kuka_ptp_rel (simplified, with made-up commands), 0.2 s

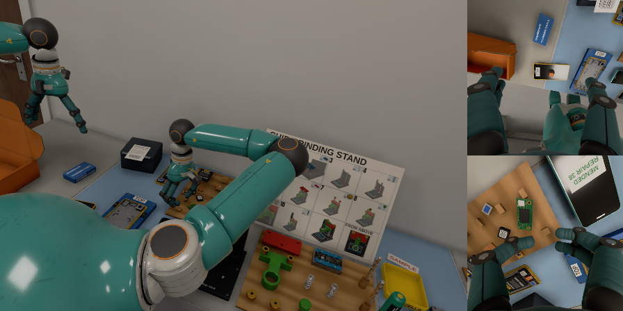R joints 130 68 -91 117 -75 83 109, 444 -151 51, -5 -7 -100, -82 57 1, 29, tips 0 -24 129, 12 22 130, -12 22 131. L joints 153 81 -91 108 -57 100 -30, 436 213 242, 0 0 -100, 0 -100 0, 126, tips 0 75 145, 12 -74 147, -12 -74 147. Torso joints 342. Base. Camera -237 -314 687, 84 4 -54, 14 -98 16

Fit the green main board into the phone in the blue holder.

R: PTP_REL {A1 -1.86, A2 3.41, A3 -1.04, A4 -1.66, A5 -0.49, A6 0.33, A7 1.14}
R: GRIP(28.5)
L: PTP_REL {A1 0.03, A2 0.04, A3 0.01, A4 0.05, A5 0.01, A6 0.01, A7 0.02}
